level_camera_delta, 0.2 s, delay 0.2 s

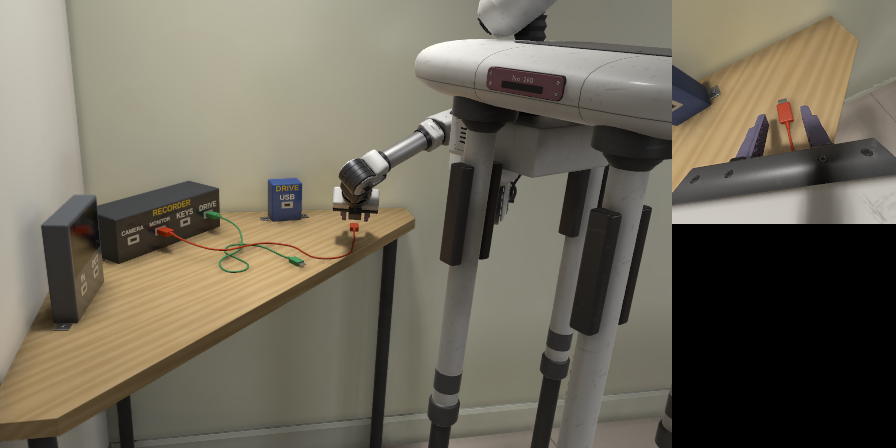R 70 511 1523, 4 67 74, 100 1 -6, 46. Base. Camera 559, 1 33 94, 100 -4 0

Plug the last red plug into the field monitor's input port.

R501504507500498500500 B500500500
